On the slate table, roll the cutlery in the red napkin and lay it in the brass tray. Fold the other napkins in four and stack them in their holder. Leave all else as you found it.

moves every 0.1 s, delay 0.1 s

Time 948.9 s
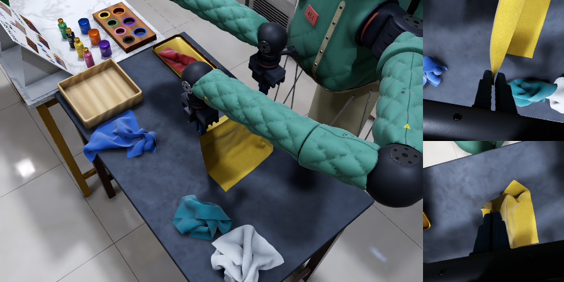C554 R540734464500600499561499420002e446661544 L491734426500600500560500420007e586658345

R488520517 L488520518
R489520517 L488520517
R489521518 L489520517
R489518516 L490518516
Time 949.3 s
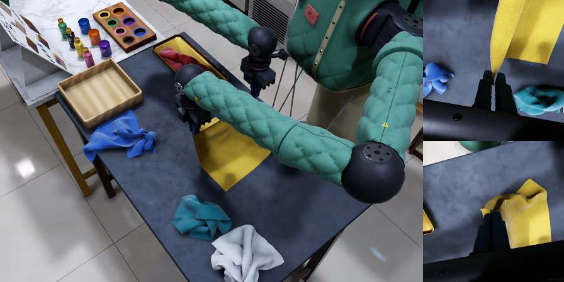C554 R536743470500600499561499421002e443668553 L487742432501600500560500420007e576662349

R491514513 L491514514
R494510510 L494511510
R497505506 L496505506e490505505
R500502503 Le494502503
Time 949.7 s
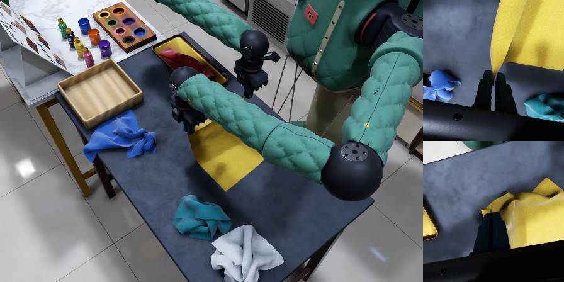C554 R532748474500600499561499421002e442671558 L483749437501600500560500420007e571665351

R501500501
hold
hold
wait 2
L501499500
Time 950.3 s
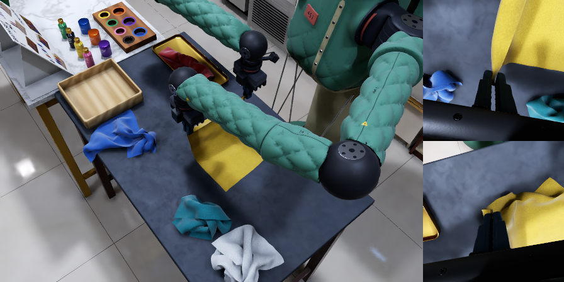C554 R532749475500600500561499420002e442672559 L483749437500600500560500420007e571664352

hold
L501499500
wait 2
R500501502 L500501502
R499504503 L498503504
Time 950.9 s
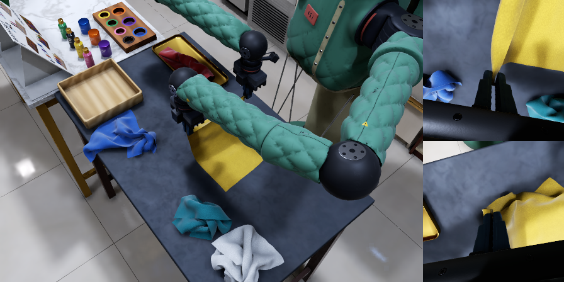C554 R532749475500600500561500421002e442672559 L483749437500600500560500420007e571665352

R497508506 L496508506
R495512509e499508513 L494512509
R493516511 L493516511
R492518512 L493518513
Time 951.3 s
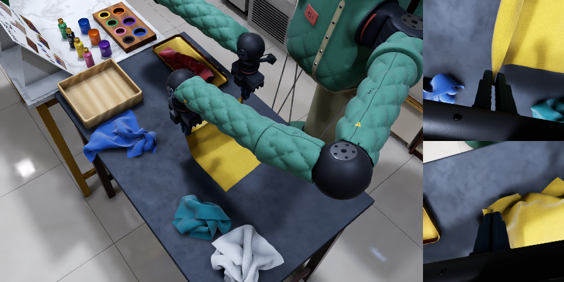C554 R530755478500600500561500421002e442675563 L480755440500600500560500420007e567668354

R492518512 L492518513
R492517512 L492517512e483512510
R493517511 L493517511e484510510
R494516510 L494515510
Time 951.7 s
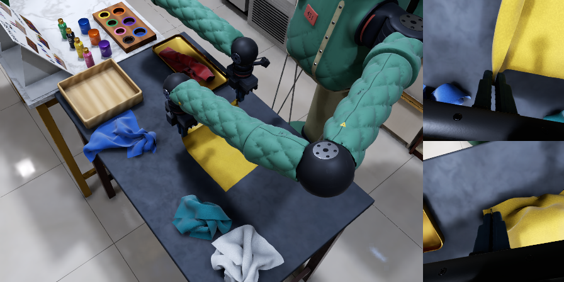C554 R526762483500600499561499421002e441680570 L477763445501600500560500420007e560671357

R494516510 L494515509
R494515509 L494515509
R494515509 L495515509
R495513508 L495513508
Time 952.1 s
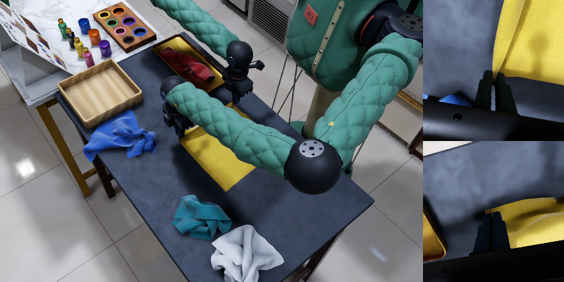C554 R523770487500600500561499421002e441685577 L474770449501600500560500420007e556676361

R497510506e501504508 L496510507
R498508505 L497508505
R498507504 L498507504500500501500
R498507504 L498506504
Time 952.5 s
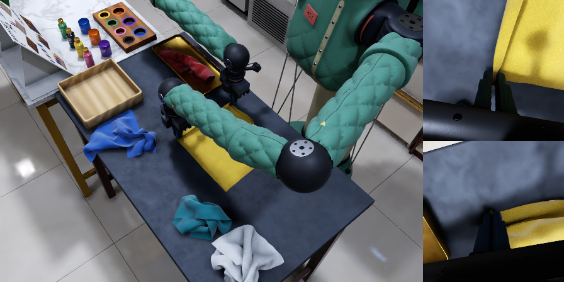C554 R521774489500600499561499420002e441686580 L472774451500600500560500420007e553679363

R499504503 L499503503
R499504502501500500514 L499502502500500500508
R498504503502500501500 L498501503502500501500
R496501505503500502522 L496499506503500502516
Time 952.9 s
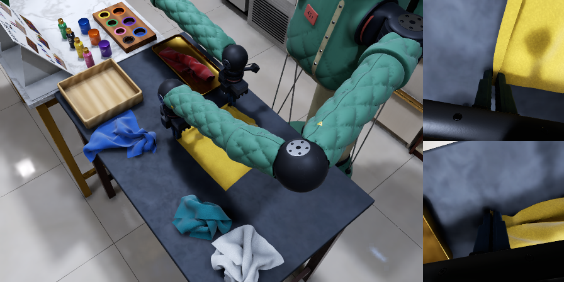C554 R520776491500600501561501420016e441687581 L471776453500600501560501420014e552680364

R496498507504500503500 L496498507504500503500
R496498508504500503506 L495498509504500503507
R495498509504500503500 L495498509504500503500
R494498510504500503504 L494498509504500503503
